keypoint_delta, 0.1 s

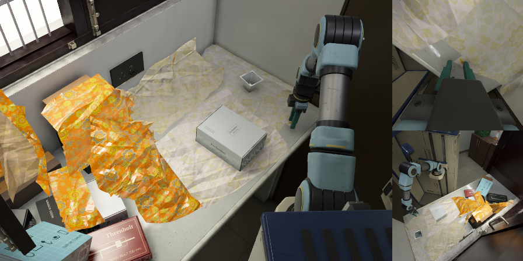R 408 1104 969, 0 100 1, 5 -1 100, 28. Camera 1123, 3 77 64, 100 -4 0

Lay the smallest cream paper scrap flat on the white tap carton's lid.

R499507499502500501502500501
